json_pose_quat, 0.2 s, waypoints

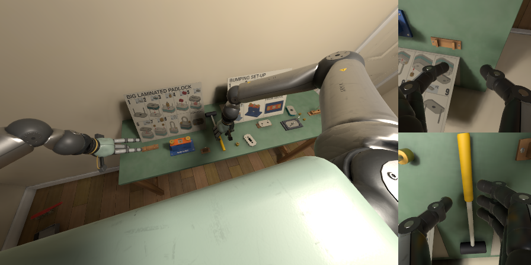R 468 -267 914, 5 0 -100, 6 100 0, 34, tips 0 -27 145, 23 25 147, 0 24 146, -23 25 147. L 468 267 1018, 25 -19 -95, 8 98 -18, 44, tips 0 31 145, 23 -103 129, 0 -30 147, -23 -103 129. Base. Head -16 58. Camera 121 -19 1602, 50 -15 -85, -28 -96 0
{"right": {"position": [0.468, -0.267, 0.914], "rotation": [0.023, 0.029, 0.999, 0.001], "gripper": 0.034, "thumb": [0.000, -0.027, 0.145], "index": [0.023, 0.025, 0.147], "middle": [0.000, 0.024, 0.146], "ring": [-0.023, 0.025, 0.147]}, "left": {"position": [0.468, 0.267, 1.018], "rotation": [0.128, 0.026, 0.987, -0.094], "gripper": 0.044, "thumb": [0.000, 0.031, 0.145], "index": [0.023, -0.103, 0.129], "middle": [0.000, -0.030, 0.147], "ring": [-0.023, -0.103, 0.129]}, "base": [0.000, 0.000, 0.000], "head": [-0.286, 1.021]}

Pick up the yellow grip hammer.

{"right": {"position": [0.468, -0.266, 0.908], "rotation": [0.024, 0.030, 0.999, 0.001], "thumb": [0.000, -0.026, 0.145], "middle": [0.000, 0.025, 0.147]}, "left": {"position": [0.468, 0.268, 1.018]}, "head": [-0.284, 1.019]}
